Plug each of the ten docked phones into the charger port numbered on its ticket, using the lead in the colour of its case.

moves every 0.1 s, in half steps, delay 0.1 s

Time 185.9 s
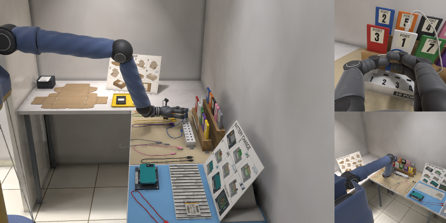C525 R541734758598508519520489403000t500488660i515500658m485512660e445617686

R494506499508504500500
R496506499
R498504499
R500504498
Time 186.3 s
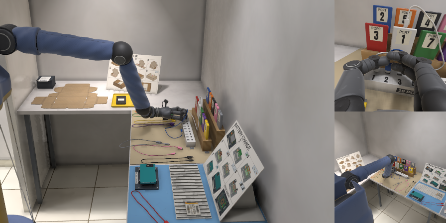C525 R540736758598507517517494402000t500488660i515500658m485512660e445620687

R500504498
R498506499t500505497i500499500m500495498
R496508499t500506496
R496510499i500498499m500494497
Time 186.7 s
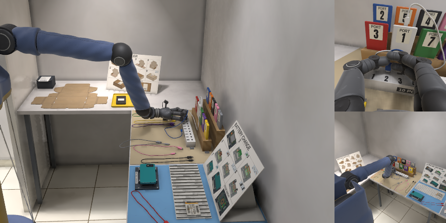C525 R540737758598507517517494402000t500488660i515500659m485512660e445622687

R495514497t500507495i500497499m500493497
R495516497t500508495
R495518497i500497498
R498514499
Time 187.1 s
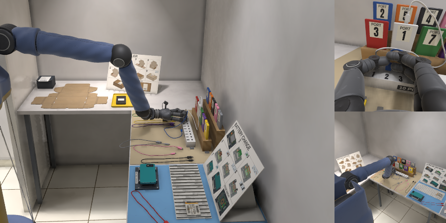C525 R540739758598507517517494402000t500488660i515500659m485513660e445624687

R498498499500500500500m500492496
hold
R500498498
hold
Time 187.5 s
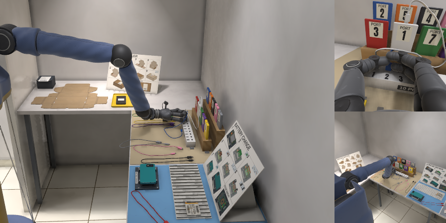C525 R540739758598507517517495402000t500488660i515499658m485513660e445624687

hold
hold
R498496499
hold
